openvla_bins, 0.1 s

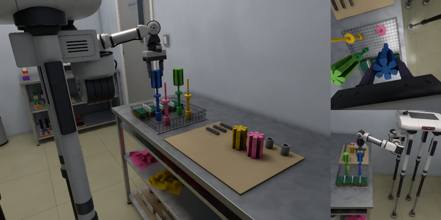R -48 -180 1144, 5 94 34, -85 22 -48, 53. Base. Camera 471, -5 -94 -33

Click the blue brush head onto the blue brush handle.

128 131 129 128 128 128 96 128 128 128
